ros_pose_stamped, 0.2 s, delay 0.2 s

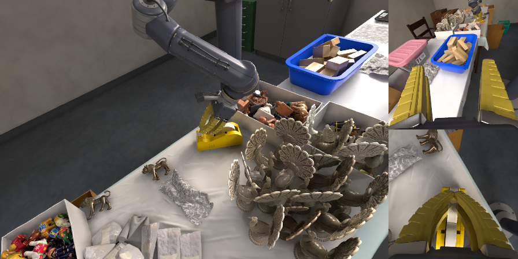R 470 -623 79, -33 -47 -82, -82 58 0, 0. L 448 368 249, 39 -87 -31, -92 -38 -9, 110. Camera 889 -912 613, -61 35 -71, 63 76 -15
right_pose: {position: {x: 0.4696, y: -0.6227, z: 0.0795}, orientation: {x: 0.438, y: -0.846, z: 0.140, w: 0.269}}
right_gripper: {position: 0.0000}
left_pose: {position: {x: 0.4483, y: 0.3682, z: 0.2492}, orientation: {x: 0.655, y: -0.474, z: 0.509, w: 0.297}}
left_gripper: {position: 0.1101}

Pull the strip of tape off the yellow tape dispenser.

right_pose: {position: {x: 0.4773, y: -0.6121, z: 0.1072}, orientation: {x: 0.438, y: -0.846, z: 0.139, w: 0.269}}
left_pose: {position: {x: 0.4482, y: 0.3681, z: 0.2492}, orientation: {x: 0.655, y: -0.474, z: 0.509, w: 0.297}}
left_gripper: {position: 0.1102}
